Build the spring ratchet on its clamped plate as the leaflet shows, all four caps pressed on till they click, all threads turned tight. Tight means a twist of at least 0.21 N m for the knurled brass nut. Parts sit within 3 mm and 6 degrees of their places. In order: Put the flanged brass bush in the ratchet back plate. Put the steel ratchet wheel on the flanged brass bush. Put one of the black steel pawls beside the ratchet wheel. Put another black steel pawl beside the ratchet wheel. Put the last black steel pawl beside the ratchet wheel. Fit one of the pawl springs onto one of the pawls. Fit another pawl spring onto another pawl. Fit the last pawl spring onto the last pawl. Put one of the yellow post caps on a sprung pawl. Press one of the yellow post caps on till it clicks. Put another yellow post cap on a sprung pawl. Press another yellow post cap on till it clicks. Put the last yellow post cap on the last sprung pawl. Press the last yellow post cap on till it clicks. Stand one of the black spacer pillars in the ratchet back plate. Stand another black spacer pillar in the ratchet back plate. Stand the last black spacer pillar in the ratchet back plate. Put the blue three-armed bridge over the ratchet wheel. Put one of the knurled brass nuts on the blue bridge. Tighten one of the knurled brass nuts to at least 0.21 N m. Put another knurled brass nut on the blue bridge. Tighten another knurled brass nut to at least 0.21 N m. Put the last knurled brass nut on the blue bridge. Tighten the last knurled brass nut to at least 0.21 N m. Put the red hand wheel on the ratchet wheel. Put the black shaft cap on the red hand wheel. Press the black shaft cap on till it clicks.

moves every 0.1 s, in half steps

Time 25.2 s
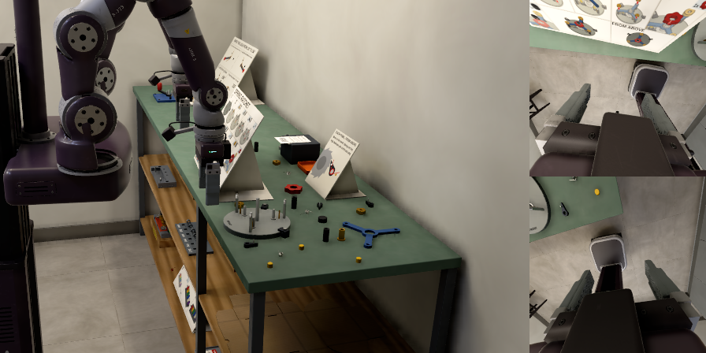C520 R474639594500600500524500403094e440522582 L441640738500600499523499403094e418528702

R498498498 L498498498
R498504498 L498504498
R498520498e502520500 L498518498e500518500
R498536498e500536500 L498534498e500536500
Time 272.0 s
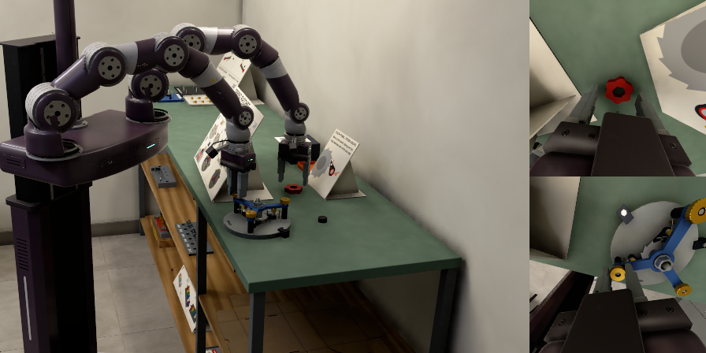C520 R487674686500600499565499424027e441571661 L528685742500600500595500470069e486572729

R497500499500620500500
R497500499500620500500
R497500499502620499500
R497500499502620499500
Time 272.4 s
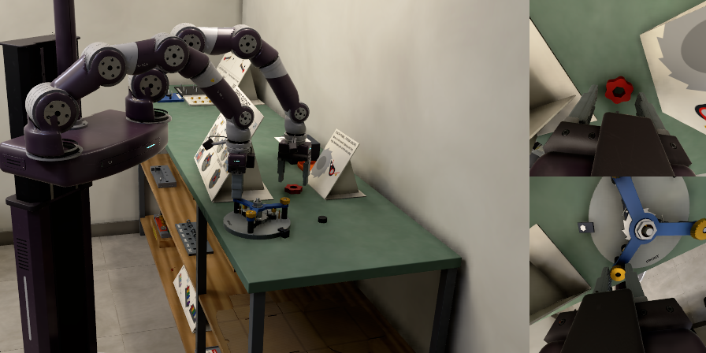C520 R487674686500600500486500401027e441571661 L528685742500600500595500470069e486572729

R497500499500620500500
R497500499500620500500
R497500499500616500500
R497500499500598500500
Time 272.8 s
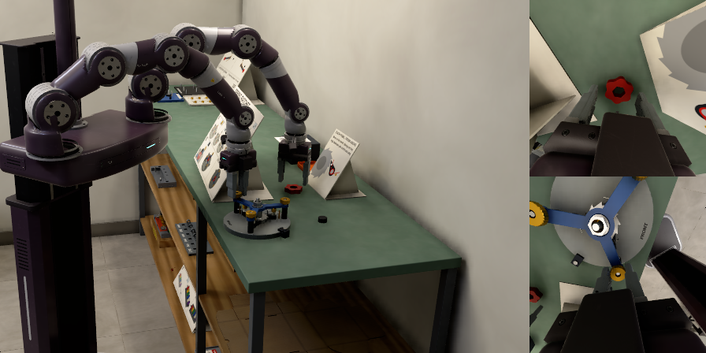C520 R487674686500600499416500445027e441571661 L528685742500600500595500470069e486572729

R497500499502570499510
R497500499502516499507
R497500499500464500500
R498498501500418500500
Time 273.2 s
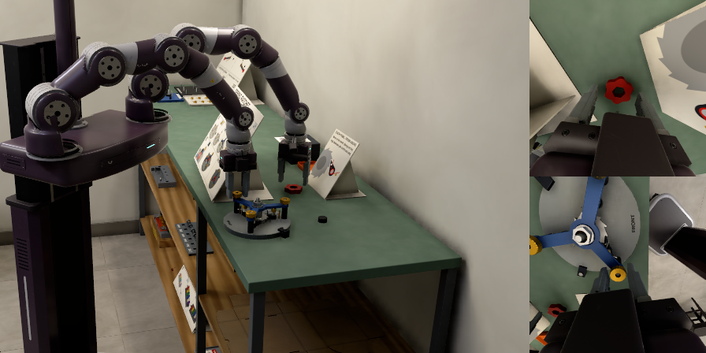C520 R487675686500600500408500461034e441571660 L528685742500600500595500470069e486572729

R498496501500392500500
R497498499500382500500
R497498499500380500500
R497498499500380500500
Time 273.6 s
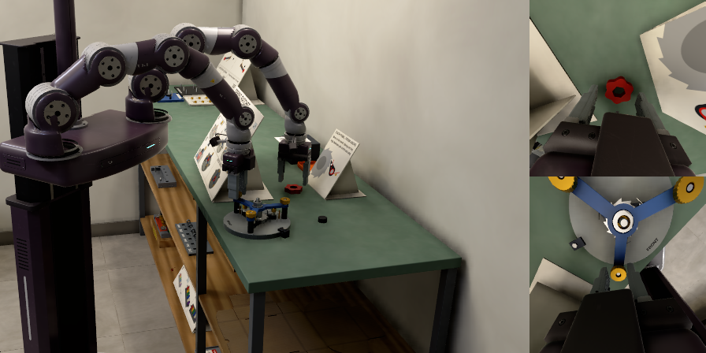C520 R487674686500600500465500406034e441572661 L528685742500600500595500470069e486572729

R497498499500380500500
R497498499500380500500
R497498499500382500500
R496498497500380500500
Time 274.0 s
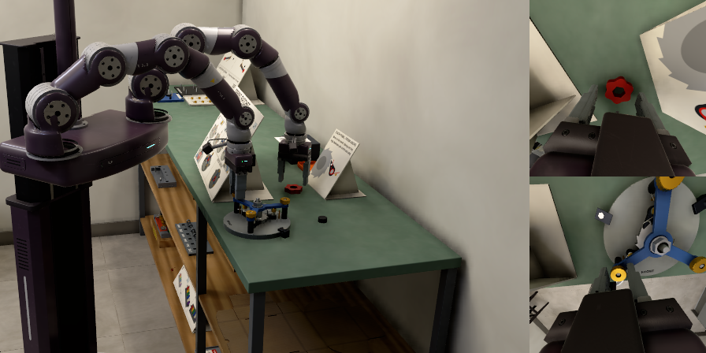C520 R487674686500600500538500407034e441572661 L528685742500600500595500470069e486572729

R496498497502380499500
R497498499502380499500
R497498499500380500500
R497498499499380498500
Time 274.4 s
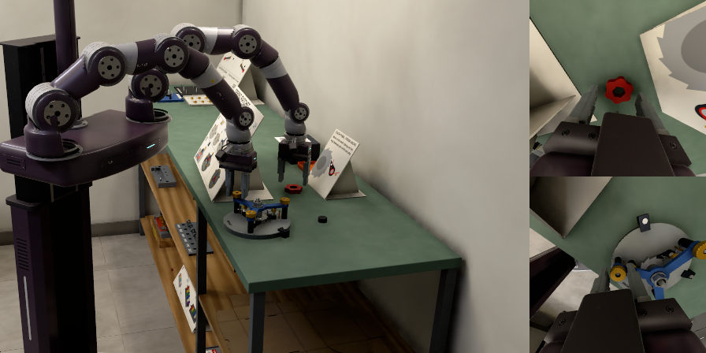C520 R487674686500600500595500468034e441571660 L528685742500600500595500470069e486572729

R497498499499380498500
R497498499500380500500
R497498499500380500500
R497498499500380500500
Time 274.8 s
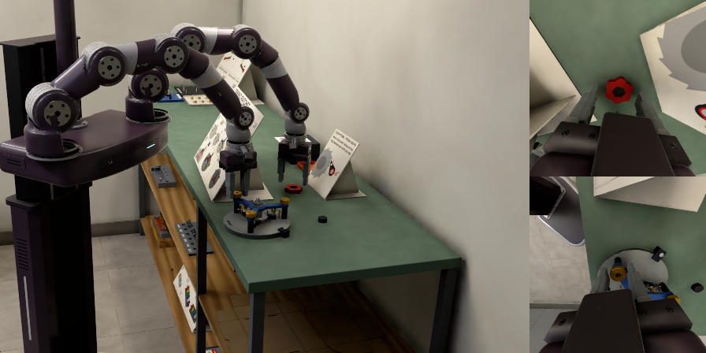C520 R487674686500600500580500560034e441572660 L528685742500600500595500470069e486572729

R497498499500380500500
R497498499500380500500
R497498499502384499486
R497498499502404499500
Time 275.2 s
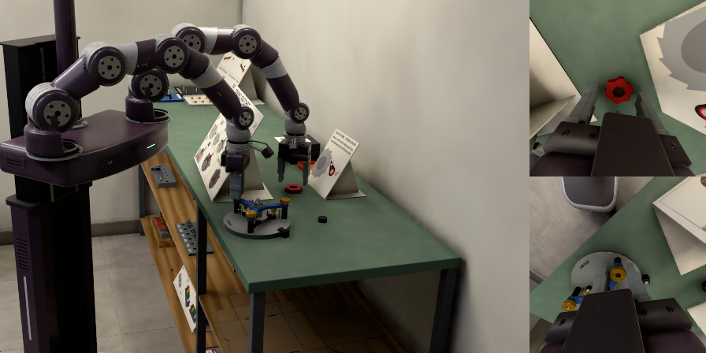C520 R487674686500600499517501598034e441572660 L528685742500600500595500470069e486572729

R498498501502428499500
R498498501500460500500
hold
R498498501502498499490
